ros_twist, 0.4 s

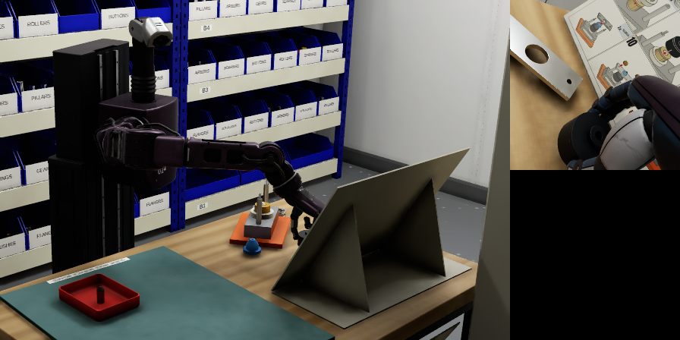R 617 -245 46, 0 0 -100, 97 25 0, 43, tips 13 11 104, 20 66 105, 5 67 105, -8 34 53, -18 33 48. Base. Camera 1176 -1876 759, -37 87 -31, 91 40 4

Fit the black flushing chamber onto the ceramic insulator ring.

twist: {linear: {x: -0.103, y: 0.050, z: 0.144}, angular: {x: 0.00, y: 0.00, z: 0.00}}
gripper: {position: 0.029}
thumb: {thumb_x: 0.000, thumb_y: 0.000, thumb_z: 0.000}
index: {index_x: 0.000, index_y: 0.000, index_z: 0.000}
middle: {middle_x: 0.000, middle_y: 0.000, middle_z: 0.000}
ring: {ring_x: 0.000, ring_y: 0.000, ring_z: -0.004}
little: {little_x: -0.001, little_y: 0.000, little_z: -0.004}
cmd_vel: {linear: {x: 0.000, y: 0.000}, angular: {z: 0.000}}
